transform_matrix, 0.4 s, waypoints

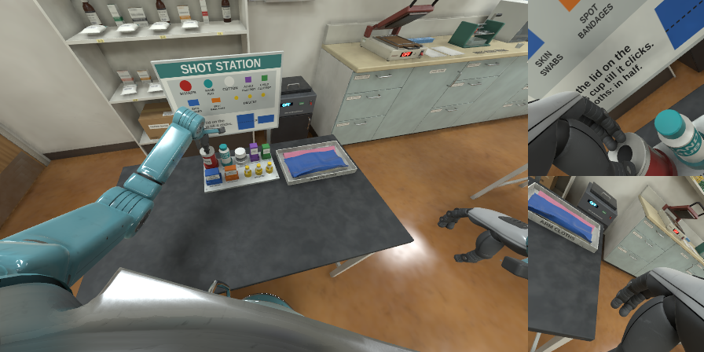R 354 -378 203, 0 0 -100, 100 -1 0, 62, tips 15 8 124, 21 86 125, 4 85 125. L 601 365 120, 1 0 -100, -84 -55 -1, 25, tips 14 -28 124, 21 -67 125, 4 -67 125. Base. Camera 121 15 610, 61 14 -78, 22 -98 0
right matrix: 0.006 1.000 0.004 0.354 1.000 -0.006 -0.001 -0.378 -0.001 0.004 -1.000 0.203; gripper: 0.062; thumb: 0.015 0.008 0.124; index: 0.021 0.086 0.125; middle: 0.004 0.085 0.125
left matrix: 0.546 -0.838 0.015 0.601 -0.838 -0.546 -0.002 0.365 0.010 -0.011 -1.000 0.120; gripper: 0.025; thumb: 0.014 -0.028 0.124; index: 0.021 -0.067 0.125; middle: 0.004 -0.067 0.125
base: 0.000 0.000 0.000

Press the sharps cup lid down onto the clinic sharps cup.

right matrix: 0.006 1.000 0.002 0.357 1.000 -0.006 -0.003 -0.376 -0.003 0.002 -1.000 0.203; gripper: 0.063; index: 0.021 0.085 0.125; middle: 0.004 0.085 0.126
left matrix: 0.548 -0.836 0.005 0.598 -0.836 -0.548 0.007 0.366 -0.003 -0.008 -1.000 0.107; gripper: 0.031; thumb: 0.018 -0.023 0.126; index: 0.021 -0.069 0.126; middle: 0.004 -0.069 0.126
